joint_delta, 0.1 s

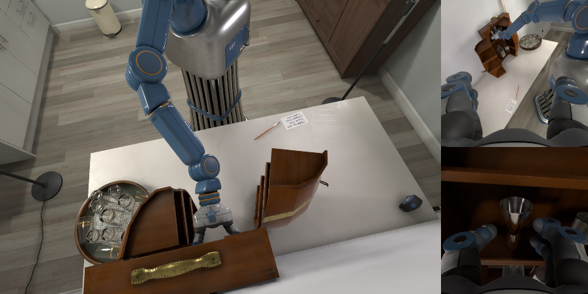R joints 68 76 47 55 -12 -33 40, 571 -734 376, 68 -70 -21, -72 -69 1, 50, tips 0 -37 116, 15 35 118, -15 36 117. L joints -4 5 -10 111 42 76 -33, 382 96 716, -3 -87 -50, -98 12 -16, 115, tips 0 72 116, 15 -71 117, -15 -71 117. Torso joints 471. Camera 599 -697 994, -27 31 -91, 83 55 -6

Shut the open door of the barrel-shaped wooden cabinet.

R545475518611505440479501t500500500i500500500m500500500 L500501500500500500499500
